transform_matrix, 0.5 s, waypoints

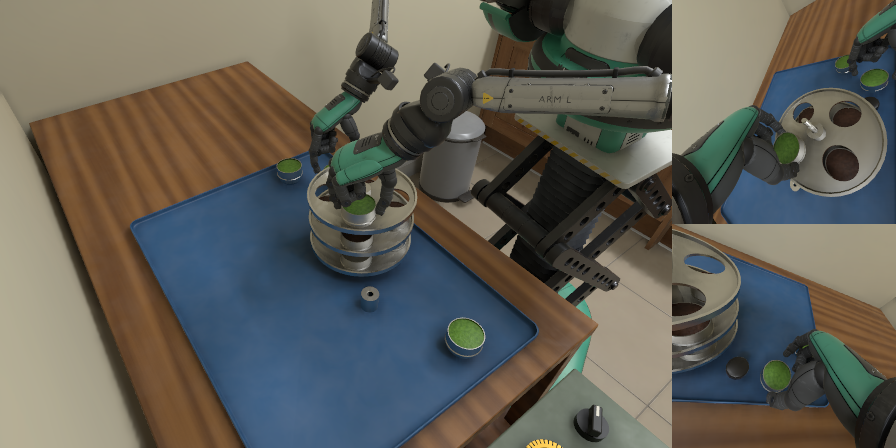R 486 -194 876, 3 23 -97, 98 -17 -1, 43, tips 15 7 124, 15 86 126, 7 43 74, -10 40 66, -22 39 60. L 562 34 974, -1 0 -100, -76 64 1, 30, tips 15 -16 124, 15 -78 125, 6 -45 63, -10 -43 56, -22 -42 51. Camera 814 461 1410, -32 -64 -69, -89 45 -1
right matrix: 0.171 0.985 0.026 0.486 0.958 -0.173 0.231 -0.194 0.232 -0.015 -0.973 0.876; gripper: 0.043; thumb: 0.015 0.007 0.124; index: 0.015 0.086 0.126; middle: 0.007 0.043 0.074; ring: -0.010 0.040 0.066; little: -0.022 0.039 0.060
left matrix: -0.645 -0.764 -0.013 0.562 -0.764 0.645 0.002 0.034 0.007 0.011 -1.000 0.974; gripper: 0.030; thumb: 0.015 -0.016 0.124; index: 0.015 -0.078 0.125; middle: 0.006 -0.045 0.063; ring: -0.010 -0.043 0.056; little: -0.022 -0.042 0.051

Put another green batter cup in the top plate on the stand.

right matrix: 0.170 0.985 0.027 0.485 0.958 -0.172 0.231 -0.194 0.233 -0.014 -0.972 0.858; gripper: 0.027; thumb: 0.015 0.020 0.124; index: 0.015 0.074 0.126; middle: 0.007 0.043 0.075; little: -0.021 0.039 0.059
left matrix: -0.644 -0.765 -0.012 0.563 -0.765 0.644 0.002 0.035 0.006 0.011 -1.000 0.967; gripper: 0.031; thumb: 0.015 -0.015 0.124; index: 0.015 -0.079 0.125; middle: 0.006 -0.044 0.064; ring: -0.010 -0.042 0.056; little: -0.021 -0.042 0.051
